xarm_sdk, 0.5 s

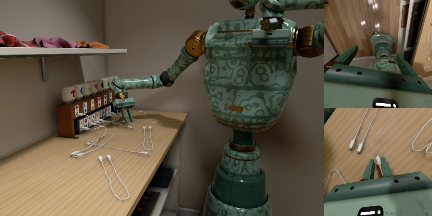R 222 -548 45, 15 48 -87, 96 -29 0, 21. L 295 141 359, 0 0 -100, 0 -100 0, 110. Base. Camera 1195 317 412, -81 -54 -22, -56 83 0
right.set_servo_cartesian([221.5, -547.9, 45.4, 179.9, -30.1, 73.3])
right.set_gripper_position(160)
left.set_servo_cartesian([294.7, 140.8, 358.5, -180.0, 0.0, 0.1])
left.set_gripper_position(850)
base.move(0.0, 0.0, 0.0)

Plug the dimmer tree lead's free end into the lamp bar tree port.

right.set_servo_cartesian([221.3, -546.6, 23.5, 179.9, -30.1, 75.5])
